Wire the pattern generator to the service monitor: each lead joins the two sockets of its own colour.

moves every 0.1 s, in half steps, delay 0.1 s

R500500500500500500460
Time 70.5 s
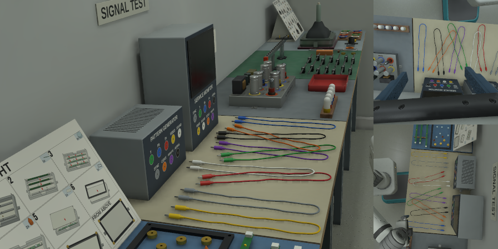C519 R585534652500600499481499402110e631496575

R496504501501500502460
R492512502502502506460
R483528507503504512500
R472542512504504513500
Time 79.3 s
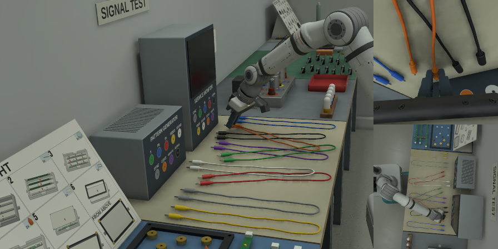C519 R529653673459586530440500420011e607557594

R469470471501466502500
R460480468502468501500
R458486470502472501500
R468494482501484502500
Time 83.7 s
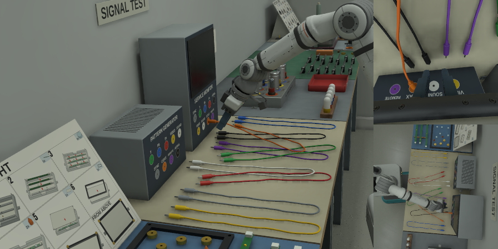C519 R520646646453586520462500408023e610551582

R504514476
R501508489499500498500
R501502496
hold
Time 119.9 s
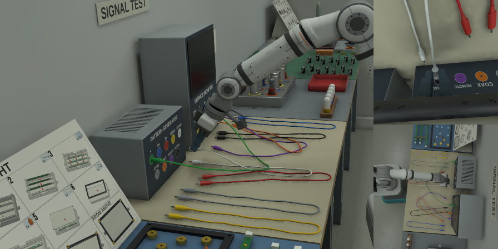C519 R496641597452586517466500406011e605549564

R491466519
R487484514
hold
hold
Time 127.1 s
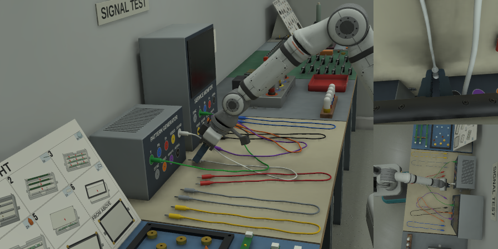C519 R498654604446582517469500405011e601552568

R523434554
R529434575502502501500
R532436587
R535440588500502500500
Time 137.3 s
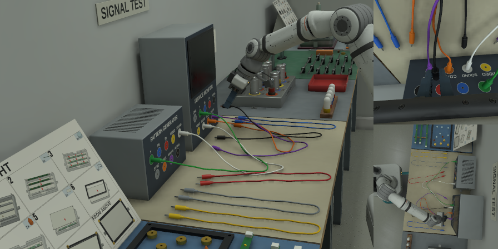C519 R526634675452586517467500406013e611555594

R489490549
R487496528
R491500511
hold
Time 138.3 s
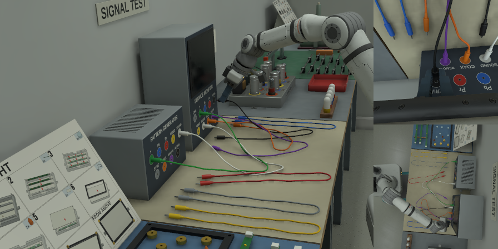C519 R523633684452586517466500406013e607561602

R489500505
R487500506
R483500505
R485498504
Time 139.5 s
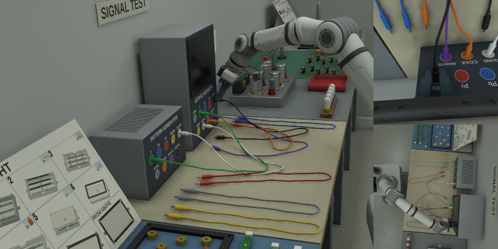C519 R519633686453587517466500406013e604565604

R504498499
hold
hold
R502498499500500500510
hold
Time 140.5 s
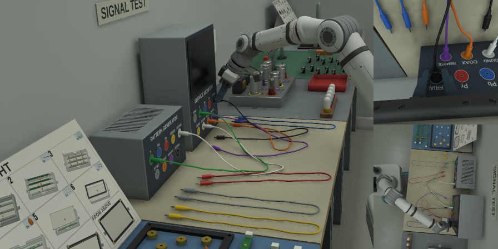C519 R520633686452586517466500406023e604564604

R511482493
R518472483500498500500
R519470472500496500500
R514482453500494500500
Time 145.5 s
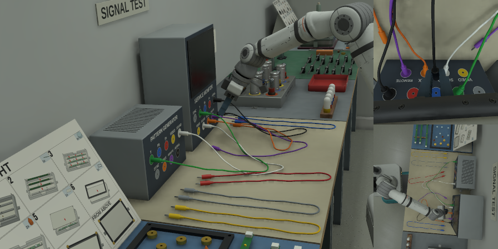C519 R520635658451587511478500402012e610553588

R466464430501506502500
R460478414501506502500
R454488403500504500500
R454494401500504500500
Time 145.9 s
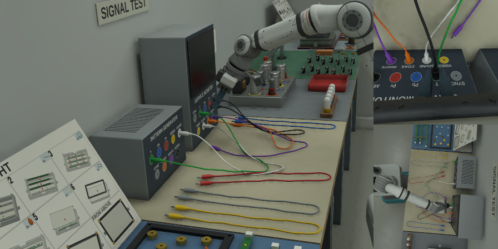C519 R514626644451586513474500403012e612550580

R454498401498506501500
R454498401499506502500
R454498401
R454496401500504500500
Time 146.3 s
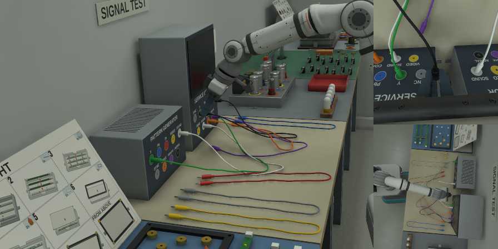C519 R504626623451586515470500405012e611548571

R455498405500504500500
R457502412498504501500
R466512429498504501500
R475528447
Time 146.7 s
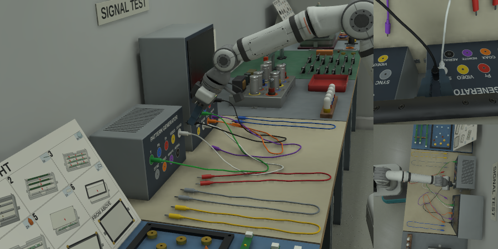C519 R495625603452586517467500405012e608548565

R485548467501502502500
R492564486
R498572499
R501570504
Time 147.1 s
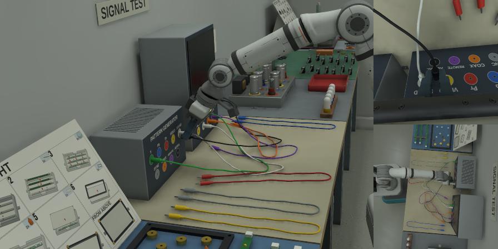C519 R491635595452586518466500406012e603550563

R504552505
R503532503
R502514501
hold
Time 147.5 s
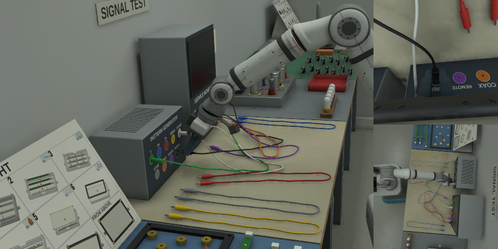C519 R491646596451586518466500406012e599552564

hold
hold
R495498504
R491498505
R489500505
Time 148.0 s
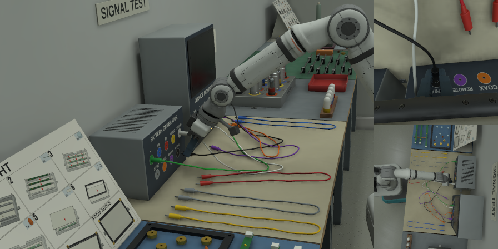C519 R491647596451586518466500406012e599552565

R489498505
R485498506
R483498507
R483498505500500500500
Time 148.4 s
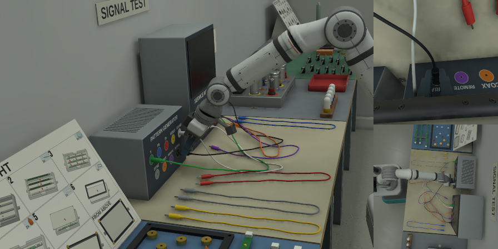C519 R489647597452586518466500406012e597553565

R485498506
R481498507
R477498508
hold
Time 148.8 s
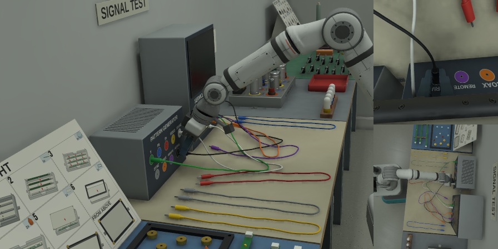C519 R488647598454587517466500406012e595554566

hold
R495498504
R500498500
R502498499
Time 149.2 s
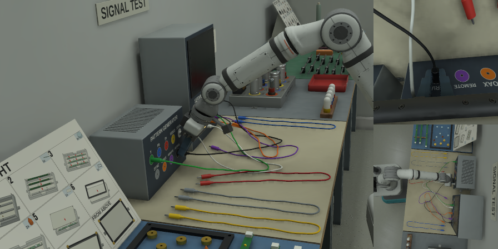C519 R487647598453587517466500406012e595554566

hold
R502498499
hold
R502498499500500500510
R502498499500500500505
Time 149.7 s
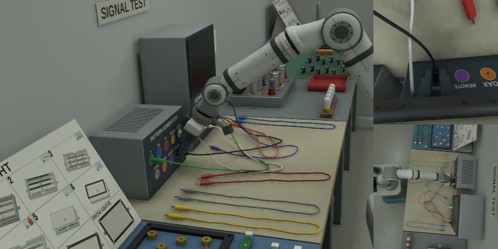C519 R487647598452586517466500406012e596554566

hold
hold
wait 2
R506492498
R513482494500500500506
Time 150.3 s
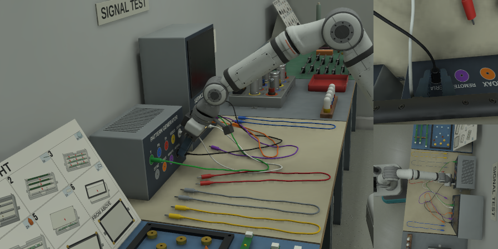C519 R487646598452586518466500406017e596554566

R524472481
R533470468
R538476456
R536490451500496500500
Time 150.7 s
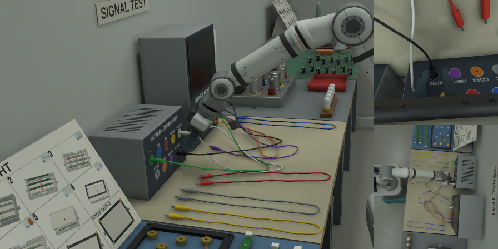C519 R493641593452586518466500406023e601551563

R528502459500484500500
R520506474500472500500
R516510481499466498500
R512512482499464498500
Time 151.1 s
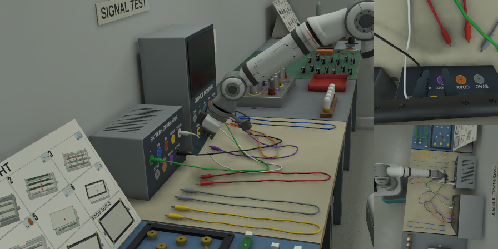C519 R498641585450586511479500402023e608547561

R512514484499464498500
R514514484499466498500
R516524477500478500500
R519534470500490500500
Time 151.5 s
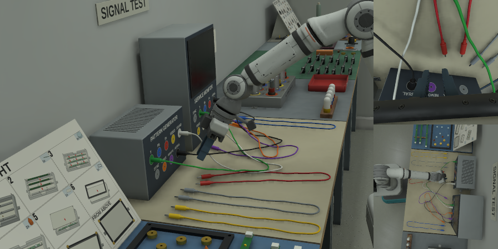C519 R501644582450586498503500400023e609547562

R517530472
R512520484
R506510492
hold
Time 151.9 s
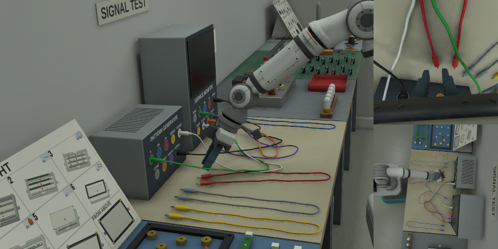C519 R504650577450586497505500400023e609547561

hold
hold
R500504500
R500512500
R500524500
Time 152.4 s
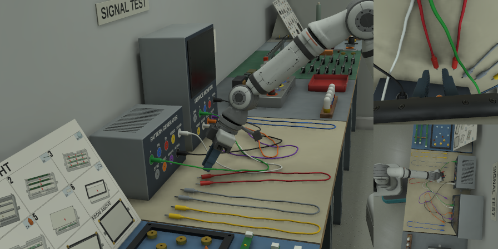C519 R504651577450586497506500400023e609547561

R500530500500498500500
R500528500
R501518502
R500508500
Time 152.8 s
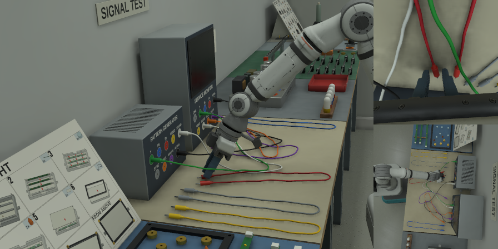C519 R504656577450587497506500400023e606548562

R500502500
hold
R500500500500500500477
hold
hold
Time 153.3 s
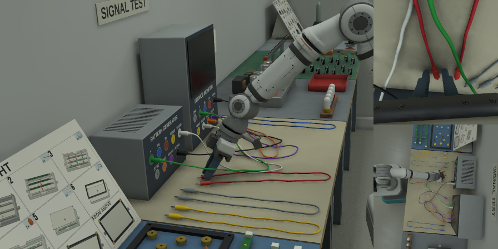C519 R504657577450586497506500400023e605549562

R500498500
hold
hold
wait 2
R500488500
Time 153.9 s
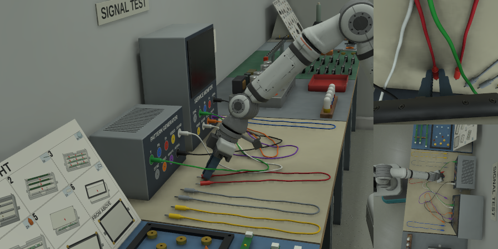C519 R504657577450587497506500400011e605549562

R501474502
R503452510
R503430518
R507412531
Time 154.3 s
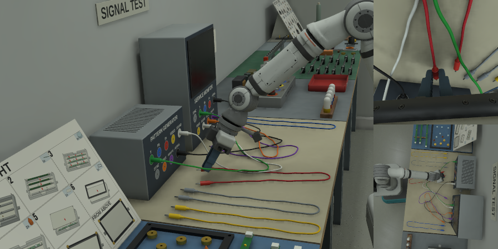C519 R504650578450586497507500400011e608547561

R511404547
R513412561500504500500
R513426571500506500500
R515452585500510500500
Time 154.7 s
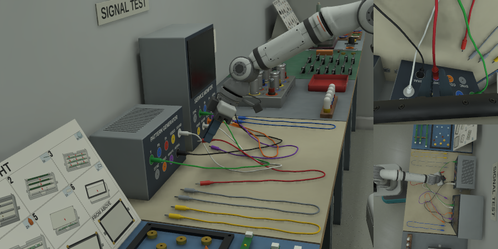C519 R506631589450586497505500400011e617545562

R521474598500514500500
R521492606500516500500
R522498610502516499500
R523502612502518499500
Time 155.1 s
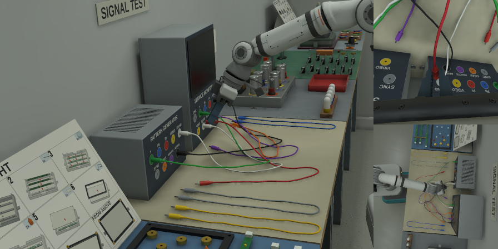C519 R510626609450586502495499400011e618545566

R523498612502518501500
R523500612501518502500
R523500612501518502500
R523502612500518500500
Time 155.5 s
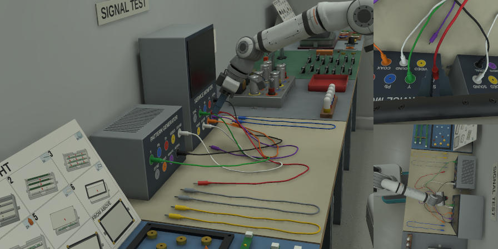C519 R515626633450586508483499402011e616547574

R522504610502518499500
R522512610502516499500
R521518606502514501500
R515524593501510502500
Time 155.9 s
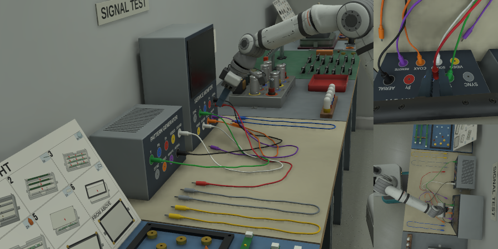C519 R520628657451586515471500404011e613551583

R509524576500508500500
R500518552
R491510527
R492502510
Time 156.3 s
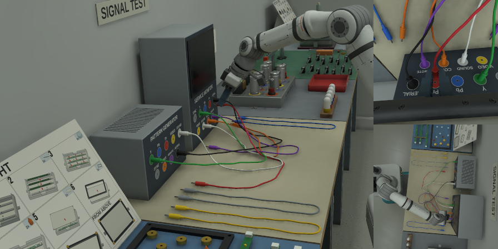C519 R521632671452586517467500406011e609556593

hold
hold
hold
R494500502
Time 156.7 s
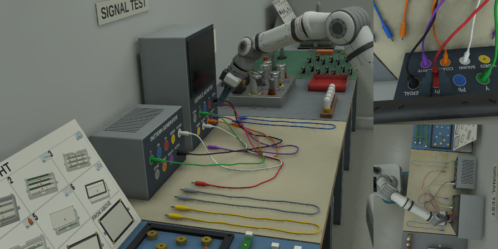C519 R520633672452586517466500406011e608557594

R491500505
R487500506
R489498505
R487500506
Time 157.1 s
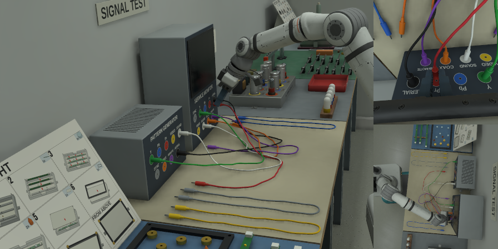C519 R518633672452586517467500406011e607558595

R483500507
R481500505
R481498505
R479500506
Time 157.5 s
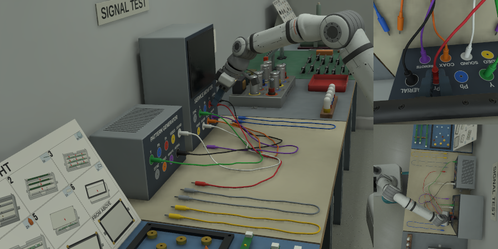C519 R516633673453586517466500406011e605560597

R477500508
hold
hold
R492500502504500505500
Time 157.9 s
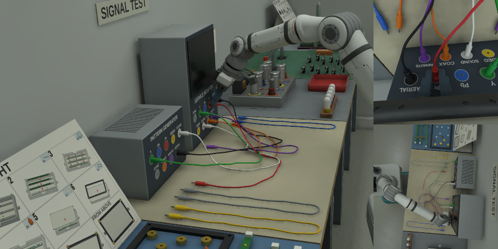C519 R515633674453587516466499406011e603561598

R500500500
R502500499
hold
hold
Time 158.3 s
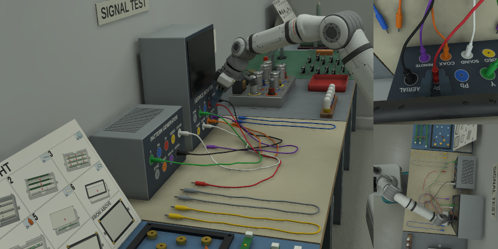C519 R515633674451586517466500406011e604560597

R502498499500500500512
hold
hold
hold
hold
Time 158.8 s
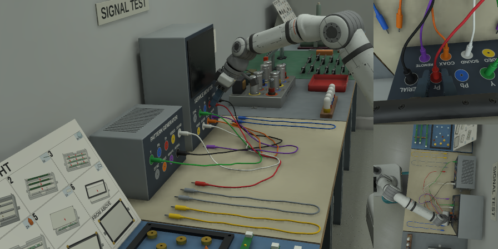C519 R515633674451586517466500406023e605560597

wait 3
R503492497
R509484493
R511474480
R509470464
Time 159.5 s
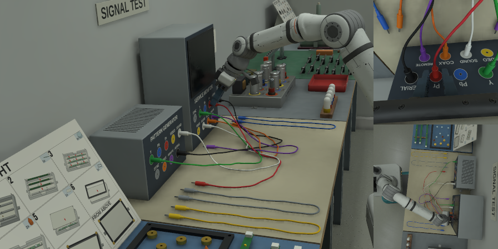C519 R516631673451586517466500406023e605559596

R499476438501498502500
R490486420501496502500
R483494407501496502500
R479498402501496502500
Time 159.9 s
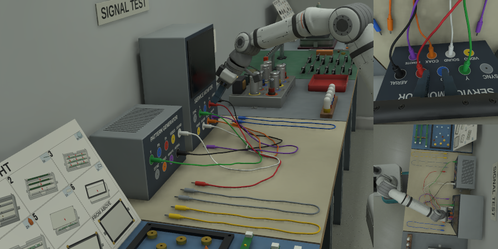C519 R516626661450585517468500405023e609553588

R481504408501496504500
R484512419501496504500
R488526443499496504500
R492540465499494502500
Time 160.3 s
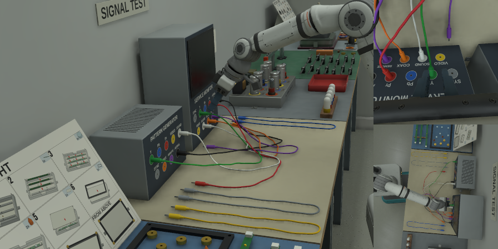C519 R512627642448584517470500405023e612549578

R495558483501496502500
R494572487501496502500
R494574485501496504500
R496566485
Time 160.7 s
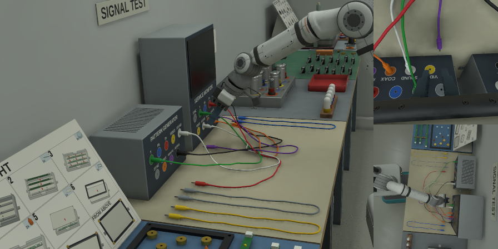C519 R510639637446583515473500404023e610550578

R496546487
R498528492
R499512496
R499504498
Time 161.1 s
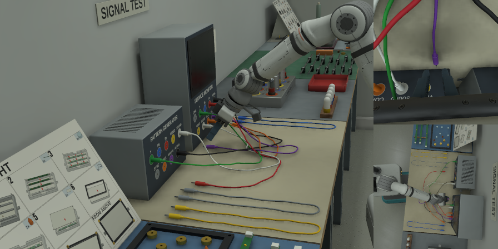C519 R510649634445582515474500403023e607552579

hold
hold
R500506500
R500512500500498500500
